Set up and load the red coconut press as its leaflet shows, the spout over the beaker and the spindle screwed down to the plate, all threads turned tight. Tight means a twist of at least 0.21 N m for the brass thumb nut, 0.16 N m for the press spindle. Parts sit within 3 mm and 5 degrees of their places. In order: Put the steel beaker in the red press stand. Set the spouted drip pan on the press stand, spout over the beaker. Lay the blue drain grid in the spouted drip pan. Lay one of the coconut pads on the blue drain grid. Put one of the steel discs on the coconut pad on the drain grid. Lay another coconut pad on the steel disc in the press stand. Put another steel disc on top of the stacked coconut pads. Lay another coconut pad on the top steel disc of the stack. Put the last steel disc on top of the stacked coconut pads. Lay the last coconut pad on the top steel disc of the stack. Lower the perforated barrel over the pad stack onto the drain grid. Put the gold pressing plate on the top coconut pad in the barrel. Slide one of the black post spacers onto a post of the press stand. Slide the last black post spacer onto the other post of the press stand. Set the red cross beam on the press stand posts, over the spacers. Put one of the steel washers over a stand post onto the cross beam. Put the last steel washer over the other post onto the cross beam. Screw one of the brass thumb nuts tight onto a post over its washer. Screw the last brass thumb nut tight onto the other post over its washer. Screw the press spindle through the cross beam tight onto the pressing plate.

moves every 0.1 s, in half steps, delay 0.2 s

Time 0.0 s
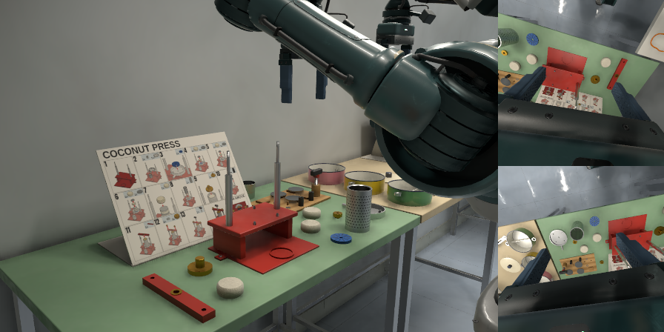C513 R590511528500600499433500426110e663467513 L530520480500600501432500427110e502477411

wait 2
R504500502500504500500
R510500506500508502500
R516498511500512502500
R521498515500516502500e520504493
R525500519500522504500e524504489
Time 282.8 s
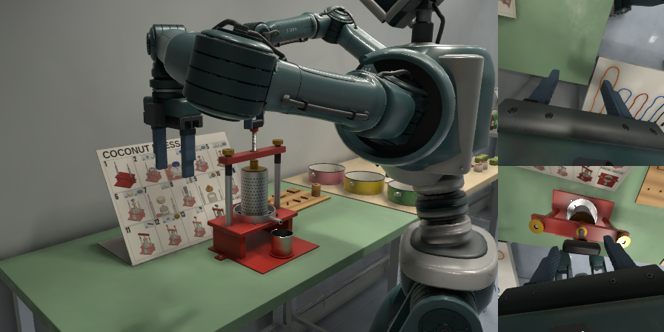C513 R504540523500600499527501596072e560476572 L467547438499600501570501429069e496503368

R500500500500394500500
R500500500500394500500
R500500498500394500500
R500500500500394500500e494518506
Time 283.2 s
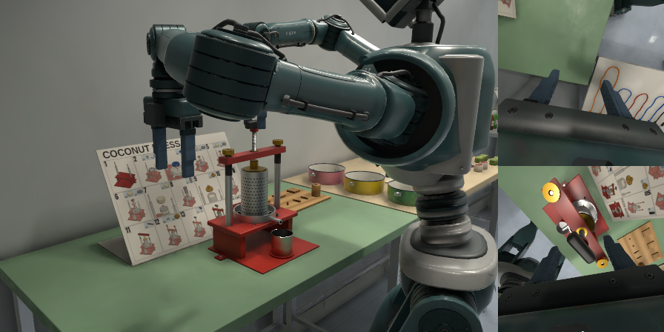C513 R504540523500600499451501587072e559481575 L467547438499600501570501429069e496503368

R500502500500394500500
R500500500500396500500
R500500500500396500500
R500500500500392500496e494518504
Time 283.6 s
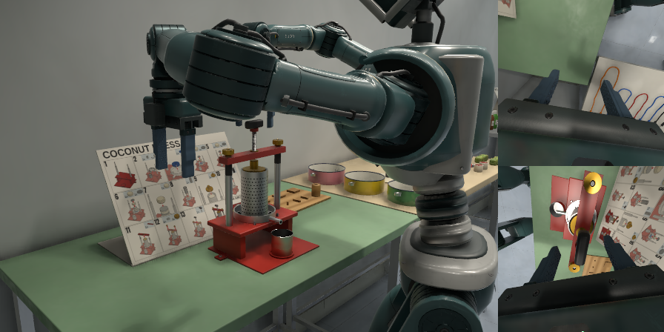C513 R504540523500600499403500526072e557486577 L467547438499600501570501429069e496503368

R500500500500392500500
R500500500500394500500
R500500500500424500500
R500502500500466500500
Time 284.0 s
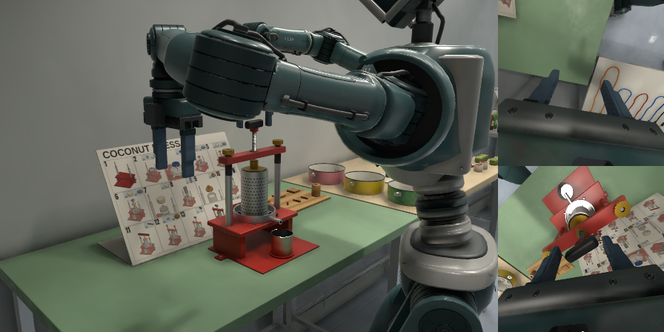C513 R504540523500600499413500451068e556491578 L467547438499600501570501429069e496503368

hold
R500500500500500500480
hold
hold
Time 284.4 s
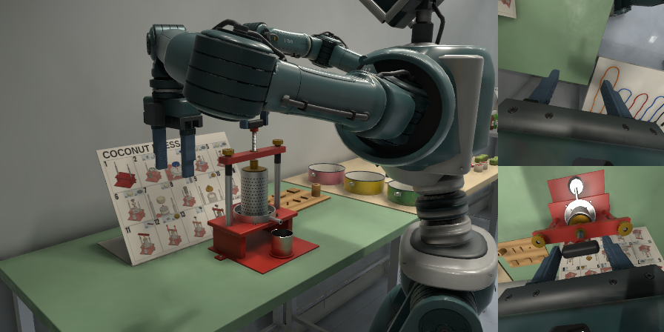C513 R504540523500600499435499424068e555493578 L467547438499600501570501429069e496503368

hold
hold
hold
R498500498500544500500e502486496
R498500498500586500500
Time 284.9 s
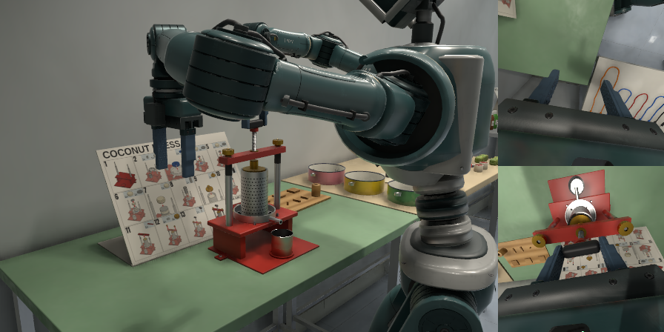C513 R504540524500600499435499424057e555493578 L467547438499600501570501429069e496503368

R498500498500604500500
R500500498500604500500
R500500498500606500500e508476494
R500500498500604500500
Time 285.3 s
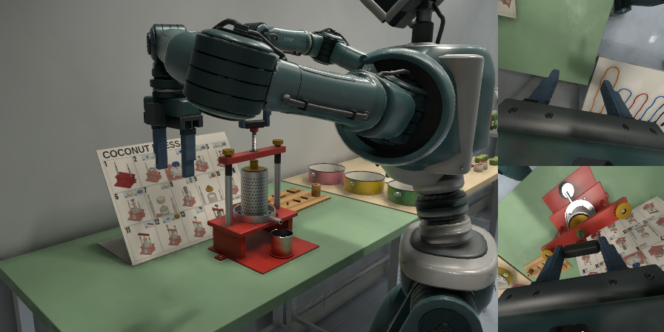C513 R504540524500600499407500464057e556490577 L467547438499600501570501429069e496503368

R500500498500606500500
R500500500500602500500
R502500498500576500500e506482494
R502500498500550500500
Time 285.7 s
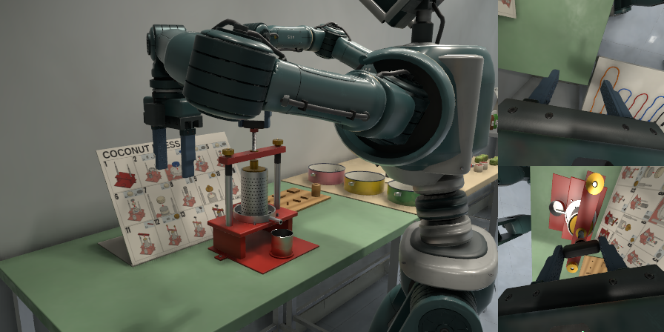C513 R504540524500600499408501540057e557486576 L467547438499600501570501429069e496503368

R502500498500536500500
R502500498500534500500
R502500498500534500500
R502500498500540500500
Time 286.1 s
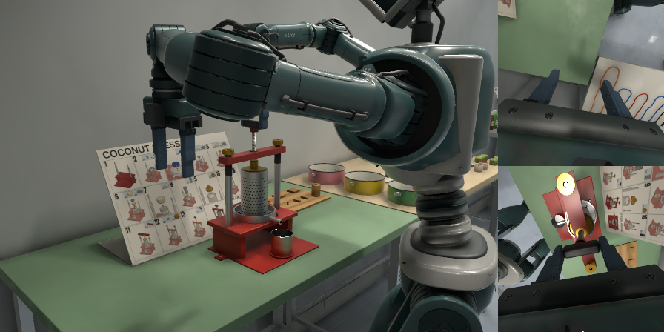C513 R504540524500600499435501576057e558483575 L467547438499600501570501429069e496503368

R502500498500562500500e506482494
R502500498500588500500
R502500498500602500500
R502500498500600500500
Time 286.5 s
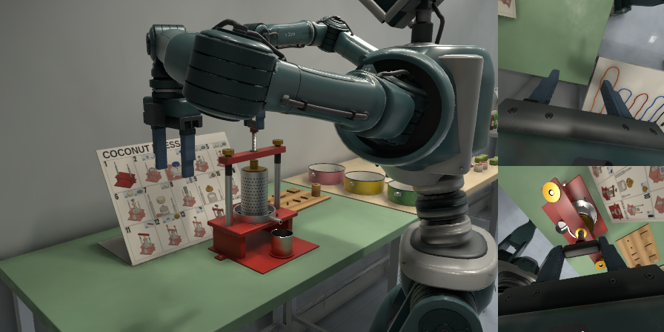C513 R504540524500600499464501593057e559481574 L467547438499600501570501429069e496503368

R502500498500584500500e508476488
R502500498500564500500
R502500498500556500500
R502500496500554500500
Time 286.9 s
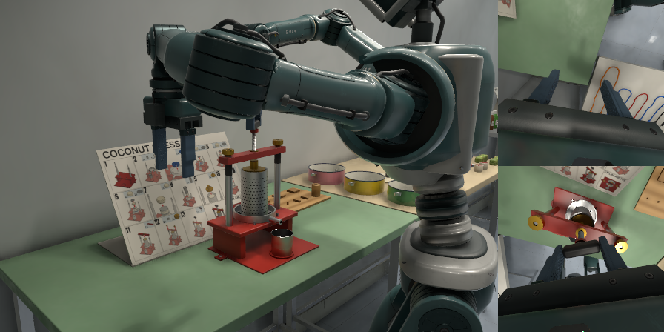C513 R504541524500600499532501595057e560476572 L467547438499600500570501429069e496503368

R502500496500552500500
R502500496500550500500
R502500496500538500500
R502500496500524500500
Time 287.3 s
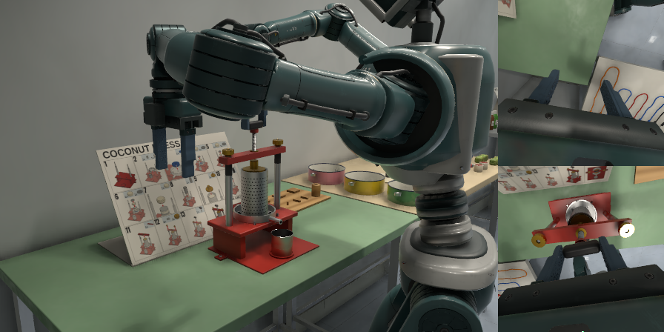C513 R504541524500600499567500574057e561473570 L467547438499600500570501429069e496503368

R502500496500518500500
R502500496500518500500
R502500496500516500500
R502500496500518500500
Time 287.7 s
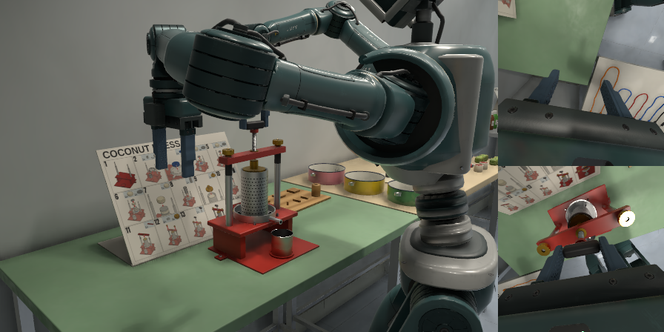C513 R504541524500600499582500557057e562472570 L467547438499600500570501429069e496503368

R502500496500532500500e504486490
R502500496500544500500
R502500496500550500500
R502500496500550500500
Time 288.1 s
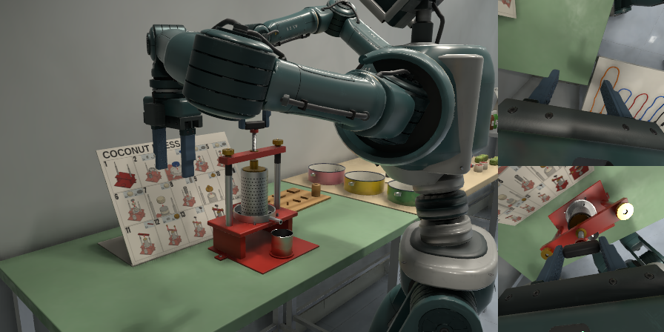C513 R504541524500600499591500542057e562470568 L467547438499600500570501429069e496503368

R500500498500492500500
hold
hold
hold
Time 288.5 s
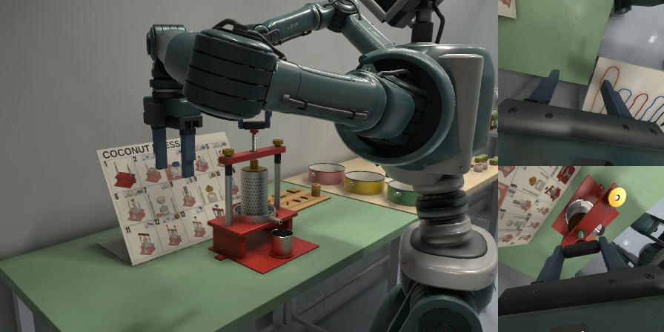C513 R504541524500600499598500521057e563469567 L467547438499600501570501429069e496503368

hold
R500500500500518500500
R500500500500536500500
R500500498500530500500
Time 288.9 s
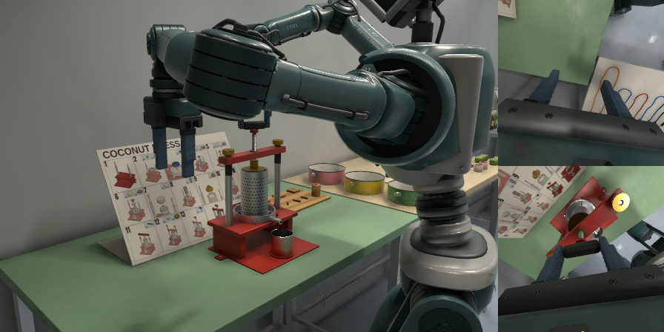C513 R504541524500600499597500526057e563469568 L467547438499600501570501429069e496503368

hold
hold
hold
R500500500500502500511
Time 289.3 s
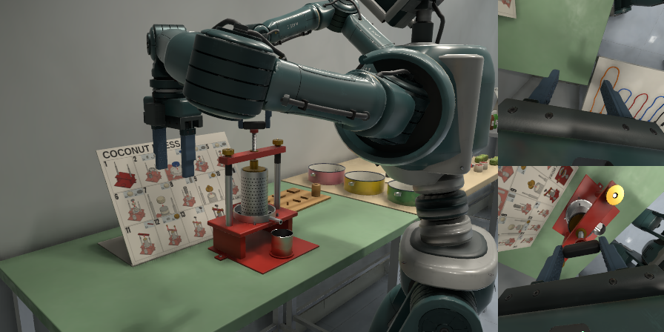C513 R504541524501600499600500510057e563468567 L467547438499600501570501429069e496503368

hold
hold
R500500500
R500490500
R500474500
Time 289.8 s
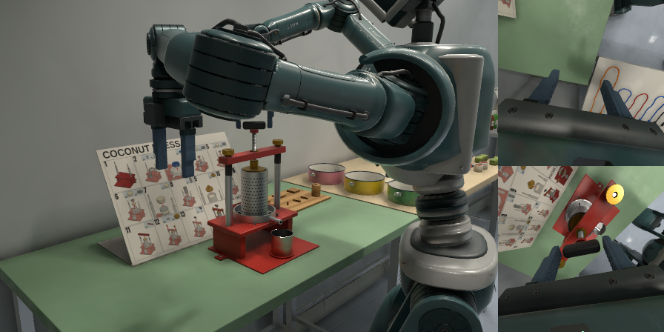C513 R504541524500600499600500509068e563468567 L467547438499600501570501429069e496503368

R509460514
R522454539
R539462568500498500500
R554476592
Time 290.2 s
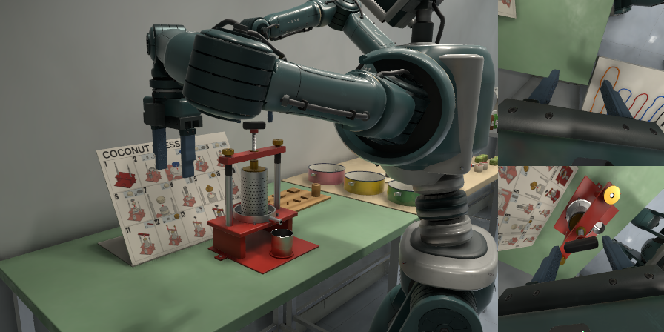C513 R504536525500600499600500509068e565467567 L467547438499600501570501429069e496503368

R564492607e593520562
R567506611
R567516611e589558566
R563524611500500500500e583580566
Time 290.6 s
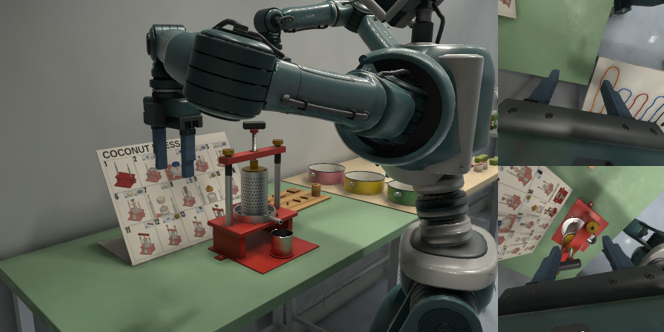C513 R515530543500600499600500510068e581469578 L467547438499600501570501429069e496503368

R563532613
R563536611
R562542603
R556546596502502498500e565580521
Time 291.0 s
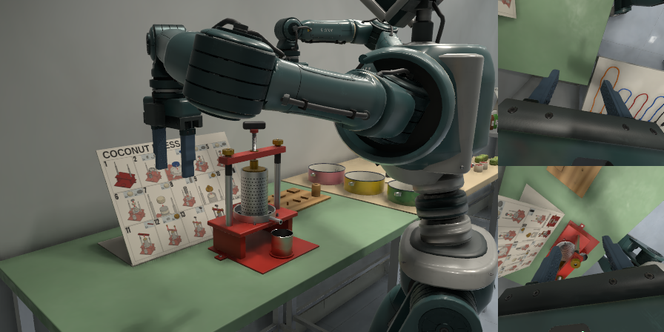C513 R529535567499600498600501510068e600483591 L467547438499600501570501429069e496502368

R545546578e550566512
R530540551
R513524525
R504510508
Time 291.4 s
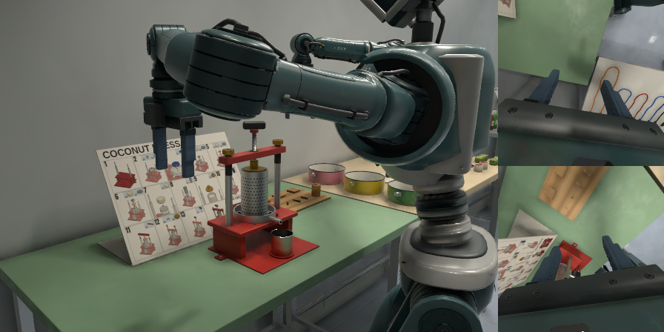C513 R540544587499600499600501509068e614499596 L467547438499600501570501429069e496503368

R500502502500500500500
hold
hold
hold
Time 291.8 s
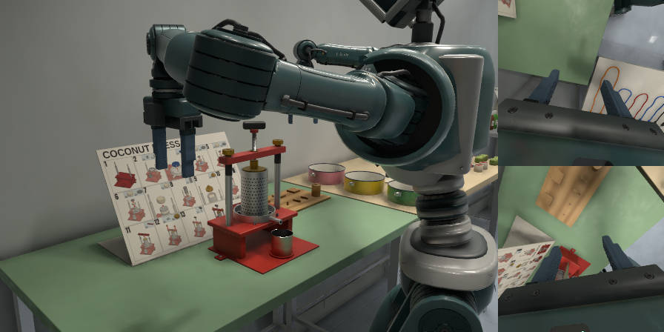C513 R542547590500600499600500509068e617502596 L467547438499600501570501429069e496503368

hold
hold
hold
hold
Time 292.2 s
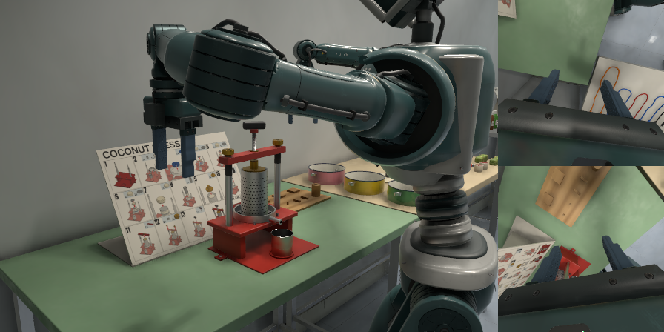C513 R542547590500600499600501509068e617502596 L467547438499600501570501429069e496503368

hold
hold
hold
hold
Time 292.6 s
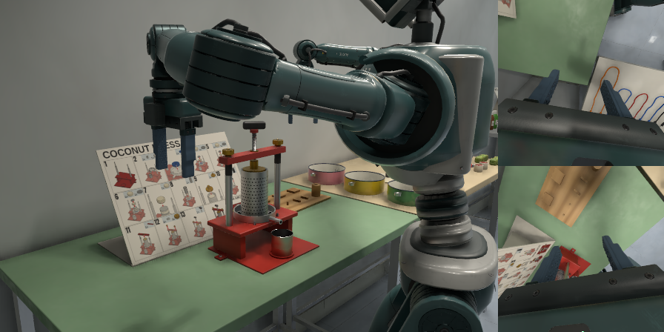C513 R542547590500600499600500509068e617502596 L467547438499600501570501429069e496503368

done
